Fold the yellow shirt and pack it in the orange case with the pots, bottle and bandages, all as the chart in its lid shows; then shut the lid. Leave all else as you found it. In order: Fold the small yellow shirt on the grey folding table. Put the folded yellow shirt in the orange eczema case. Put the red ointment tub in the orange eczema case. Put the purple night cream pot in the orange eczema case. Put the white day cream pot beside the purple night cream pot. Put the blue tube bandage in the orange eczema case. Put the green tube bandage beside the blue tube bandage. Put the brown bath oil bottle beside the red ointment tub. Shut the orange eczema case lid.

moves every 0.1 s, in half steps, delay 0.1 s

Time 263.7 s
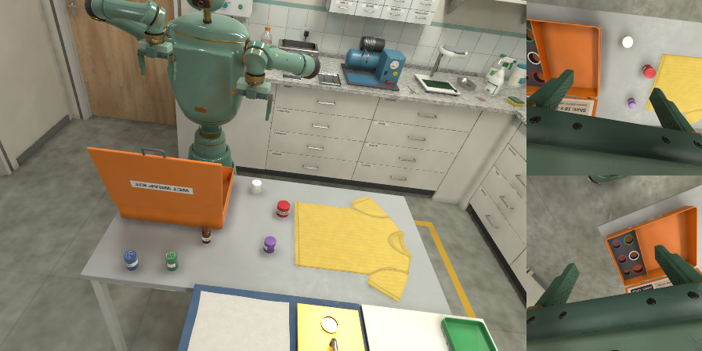C538 R413633556499600501598501481110e352584593 L506643520500600499598500481110e556609568

hold
E510506
E535522
E569544
E599562
E614572
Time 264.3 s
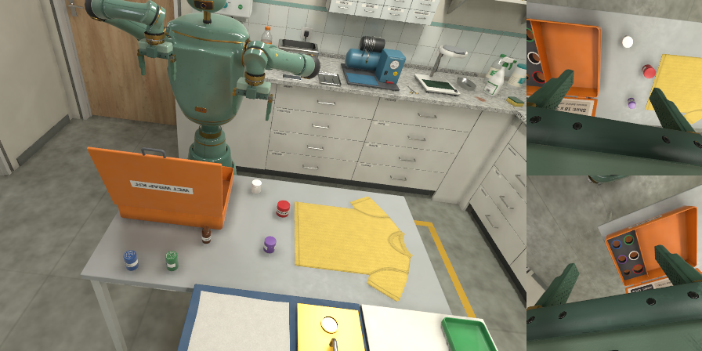C538 R413633556499600501598501481110e352584593 L506643520500600499598500481110e556609568

E609569
E585554
E551532
hold
hold
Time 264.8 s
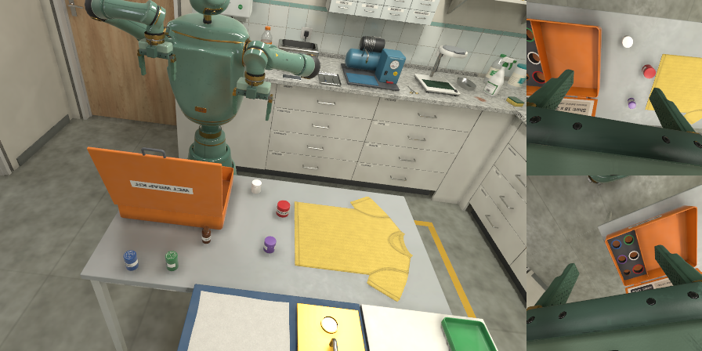C538 R413633556499600501598501481110e352584593 L506643520500600499598500481110e556609568

hold
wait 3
E504498
E523486
E554466
E587446
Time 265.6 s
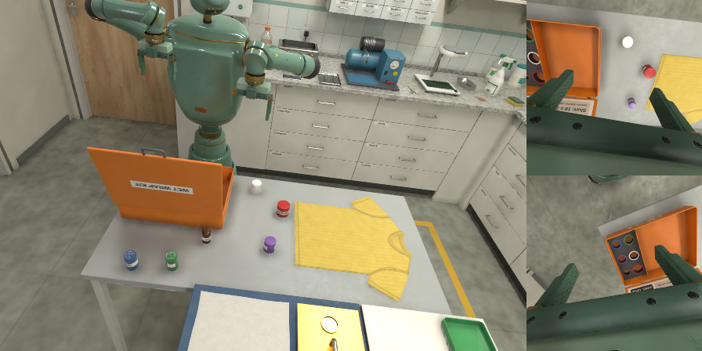C538 R413633556499600501598501481110e352584593 L506643520500600499598500481110e556609568

E609431
E616428
E603435
E574454
hold
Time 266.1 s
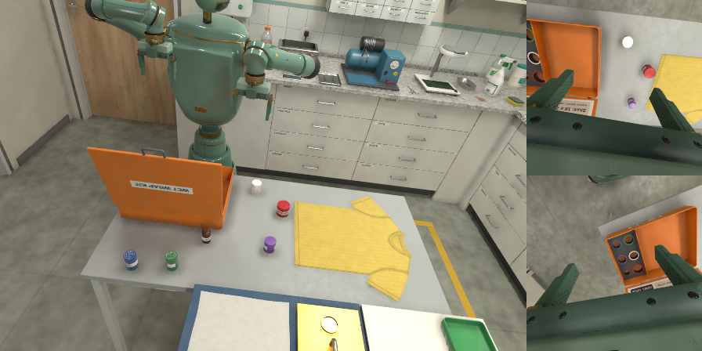C538 R413633556499600501598501481110e352584593 L506643520500600499598500481110e556609568

hold
hold
hold
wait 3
E496500
E483500
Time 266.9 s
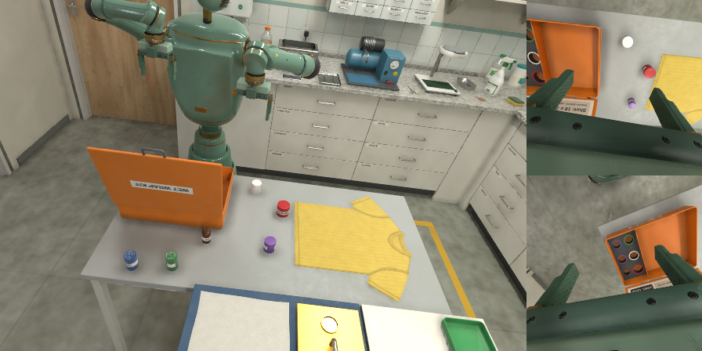C538 R413633556499600501598501481110e352584593 L506643520500600499598500481110e556609568

E462501
E437502
E413503
E391504
E371504
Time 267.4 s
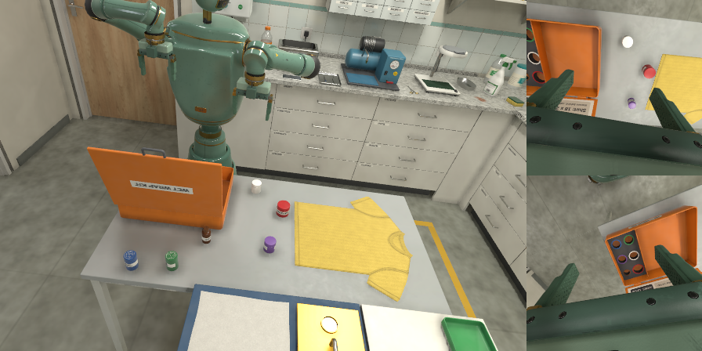C538 R413633556499600501598501481110e352584593 L506643520500600499598500481110e556609568

E353505
E339505
E329506
E322506
E319506
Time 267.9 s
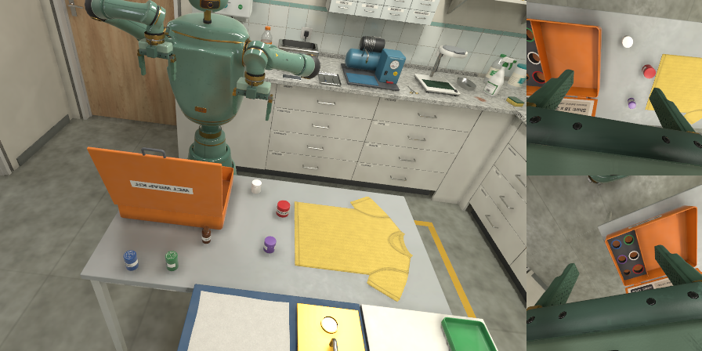C538 R413633556499600501598501481110e352584593 L506643520500600499598500481110e556609568

L500498502 E322506
E329506
R501498502 E340505
R499498503 L500500500 E353505
E370504
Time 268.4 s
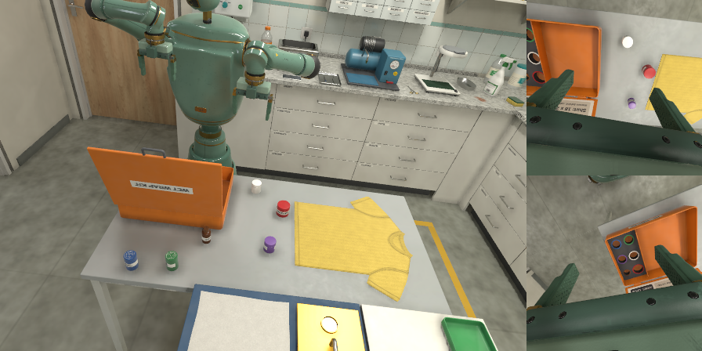C538 R413633556499600501598501481110e352584593 L506643520500600499598500481110e556609568

E391504
E415503
E440502
E465501
hold
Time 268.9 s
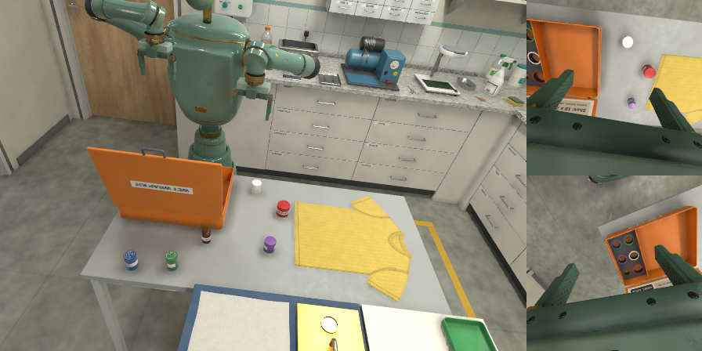C538 R413633556499600501598501481110e352584593 L506643520500600499598500481110e556609568

hold
hold
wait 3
E502501
E516506
E542515
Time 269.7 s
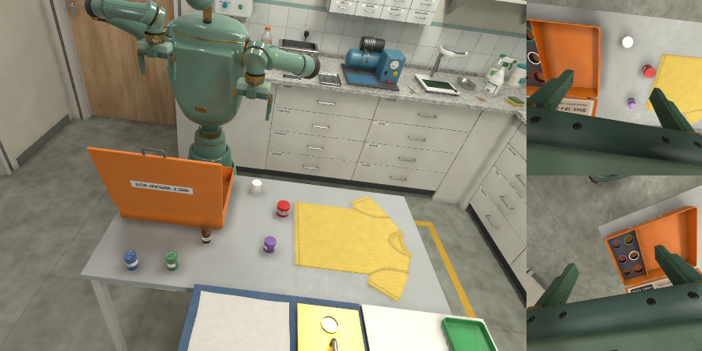C538 R413633556499600501598501481110e352584593 L506643520500600499598500481110e556609568

E575526
E606538
E631547
E645552
E649553
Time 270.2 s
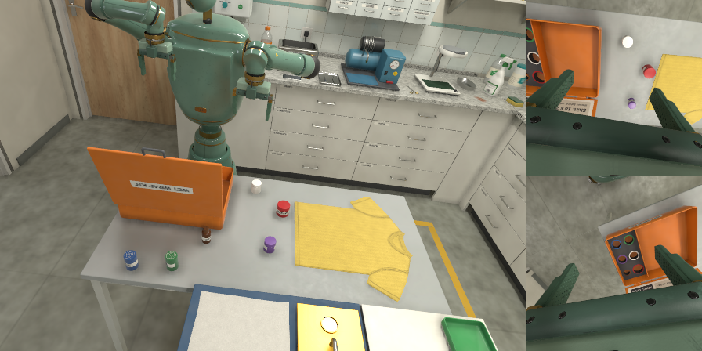C538 R413633556499600501598501481110e352584593 L506643520500600499598500481110e556609568

E641550
E621543
E591533
E556520
hold
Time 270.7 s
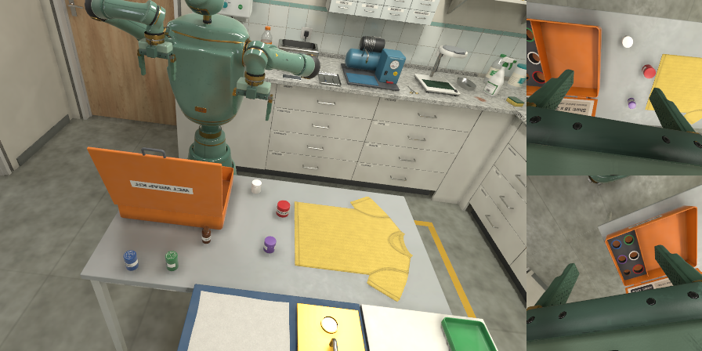C538 R413633556499600501598501481110e352584593 L506643520500600499598500481110e556609568

hold
hold
hold
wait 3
B500502500
B501507501
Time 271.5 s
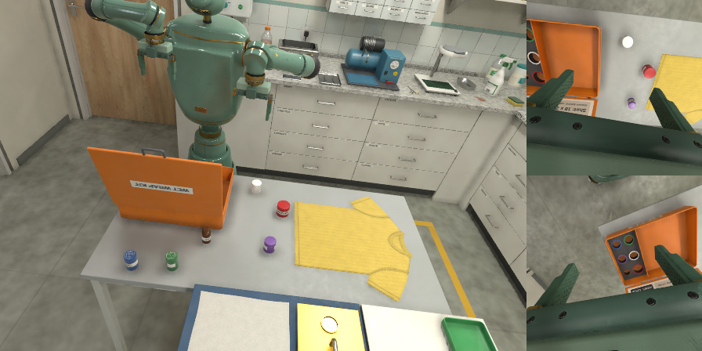C538 R413633556499600501598501481110e352584593 L506643520500600499598500481110e556609568

B502512502
B503517502
B504523503
B505528504
B505533504
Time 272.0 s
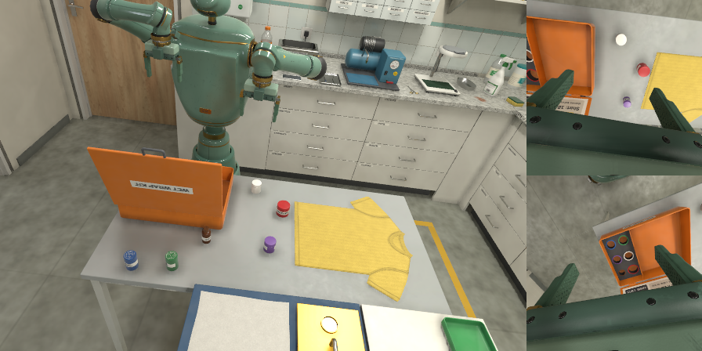C538 R421633553500600501598501482110e360584590 L514643518500600499598499481110e564609566

B506537505
B507542506
B507545506
B508549506
B509553507
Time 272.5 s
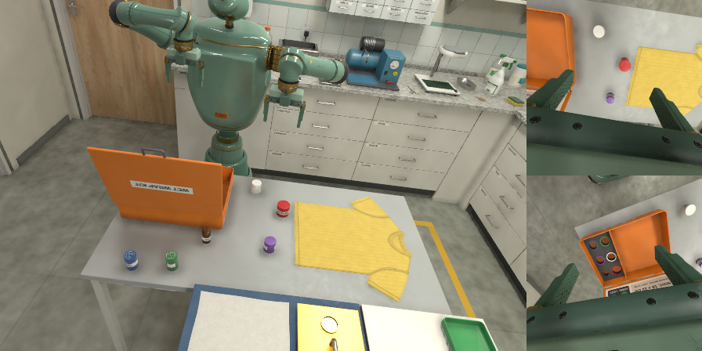C538 R443633545499600501599501484110e381584581 L537643512500600499599500483110e586609561

B509555507
B509557507
B509560508
B510562508
B510563508
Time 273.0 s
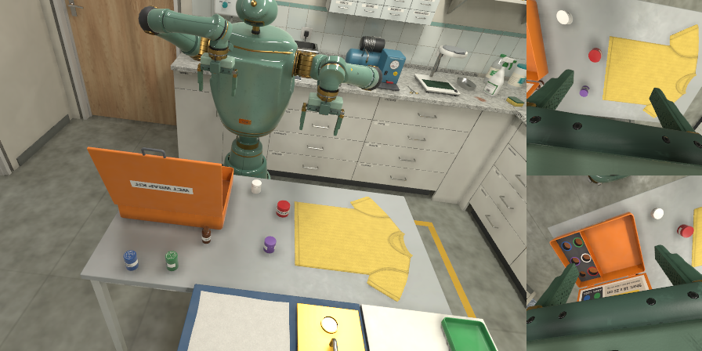C538 R475633535499600501599501487110e412584569 L570643504500600499599499486110e617609554

R502500500 B510563509
B510564509
B510564508
B510562508
B510562508
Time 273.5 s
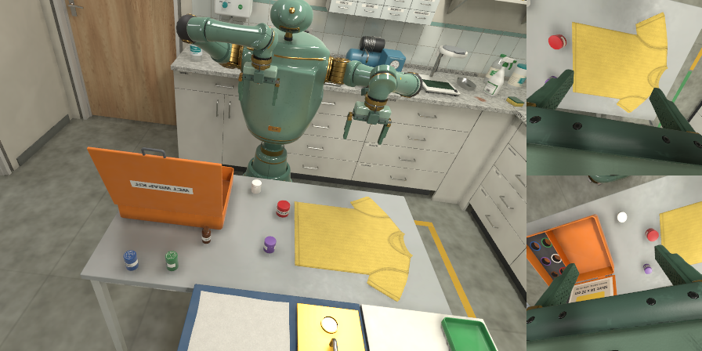C538 R513633524499600501599501490110e448584556 L608643496500600500599500489110e653609548

B510561508
B509558508
B509556507
B509553507
B508550507
